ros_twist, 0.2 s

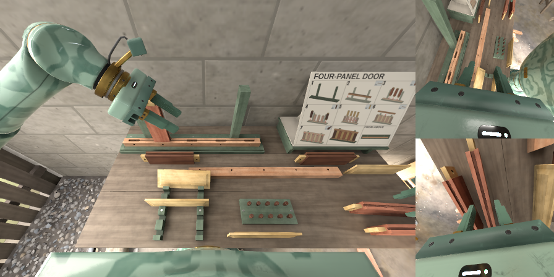R 261 -645 105, 0 1 -100, 100 -8 0, 43. L 394 81 359, 1 -71 -71, -100 0 -1, 44. Base. Head 0 51. Camera 144 -1 600, 62 0 -78, 0 -100 0

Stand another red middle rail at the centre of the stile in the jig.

right_twist: {linear: {x: -0.001, y: -0.010, z: 0.002}, angular: {x: 0.00, y: 0.00, z: 0.00}}
right_gripper: {position: 0.043}
left_twist: {linear: {x: 0.000, y: 0.000, z: 0.000}, angular: {x: 0.00, y: 0.00, z: 0.00}}
left_gripper: {position: 0.044}
cmd_vel: {linear: {x: 0.000, y: 0.000}, angular: {z: 0.00}}
head: {pan: 0.00, tilt: 0.00}
